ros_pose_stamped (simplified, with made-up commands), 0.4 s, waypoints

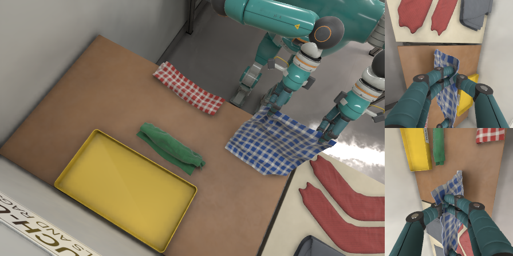R 601 -6 1035, 55 0 -83, -83 1 -55, 0, tips 0 -9 145, 12 0 145, -12 1 146. L 600 153 1037, 56 0 -83, 83 -1 56, 0, tips 0 10 145, 12 0 145, -12 1 146. Base. Camera 974 -109 1669, -31 -10 -95, -49 87 7
right_pose: {position: {x: 0.6009, y: -0.0063, z: 1.0354}, orientation: {x: -0.674, y: 0.680, z: -0.204, w: 0.204}}
right_gripper: {position: 0.0000}
right_thumb: {thumb_x: 0.0000, thumb_y: -0.0086, thumb_z: 0.1449}
right_index: {index_x: 0.0115, index_y: -0.0002, index_z: 0.1451}
right_middle: {middle_x: -0.0115, middle_y: 0.0009, middle_z: 0.1460}
left_pose: {position: {x: 0.6001, y: 0.1529, z: 1.0371}, orientation: {x: 0.680, y: 0.672, z: 0.210, w: 0.207}}
left_gripper: {position: 0.0000}
left_thumb: {thumb_x: 0.0000, thumb_y: 0.0099, thumb_z: 0.1446}
left_index: {index_x: 0.0115, index_y: 0.0005, index_z: 0.1449}
left_middle: {middle_x: -0.0115, middle_y: 0.0013, middle_z: 0.1455}
base: {forward: 0.0000, left: 0.0000, turn_left: 0.000}

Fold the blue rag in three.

right_pose: {position: {x: 0.6159, y: -0.0071, z: 1.0770}, orientation: {x: -0.674, y: 0.681, z: -0.202, w: 0.203}}
right_thumb: {thumb_x: 0.0000, thumb_y: 0.0153, thumb_z: 0.1310}
right_index: {index_x: 0.0115, index_y: -0.0167, index_z: 0.1361}
right_middle: {middle_x: -0.0115, middle_y: -0.0180, middle_z: 0.1351}
left_pose: {position: {x: 0.6152, y: 0.1525, z: 1.0784}, orientation: {x: 0.680, y: 0.672, z: 0.208, w: 0.207}}
left_gripper: {position: 0.0003}
left_thumb: {thumb_x: 0.0000, thumb_y: -0.0139, thumb_z: 0.1307}
left_index: {index_x: 0.0115, index_y: 0.0163, index_z: 0.1360}
left_middle: {middle_x: -0.0115, middle_y: 0.0192, middle_z: 0.1347}
